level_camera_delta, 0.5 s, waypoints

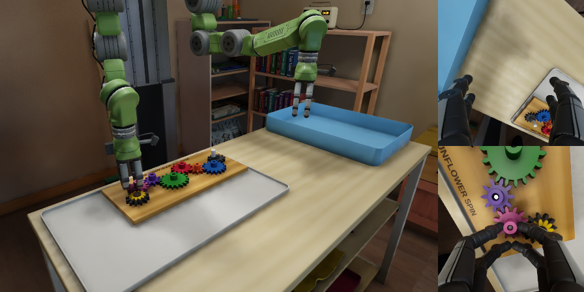R -251 447 734, 0 100 0, 45 0 -89, 19, tips 18 -18 147, 18 17 146, -18 8 143, -18 -7 143. L 281 284 966, 0 100 0, -28 0 -96, 126, tips 18 74 147, 18 -74 147, -18 -74 147, -18 74 147. Camera 1279, 0 41 91, 100 -1 0

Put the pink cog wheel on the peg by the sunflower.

R501475498500500500523t500489500i500512500m500518503r500480503 L500500500
